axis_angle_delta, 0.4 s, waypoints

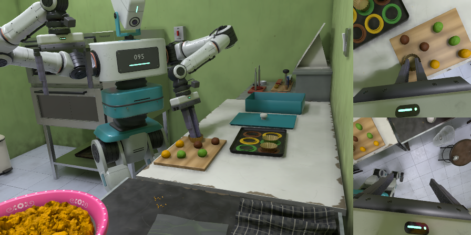R 358 -362 293, 0 0 -100, 0 -100 0, 128. L 425 77 39, 28 7 -96, 26 -97 0, 19. Base. Camera 1327 -592 438, -81 52 -28, 56 83 -7

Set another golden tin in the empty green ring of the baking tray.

right position: 0.0 0.0 0.0
left position: 0.0 0.0 1.8; gripper: 2.0
base: 0.0 0.0 0.0
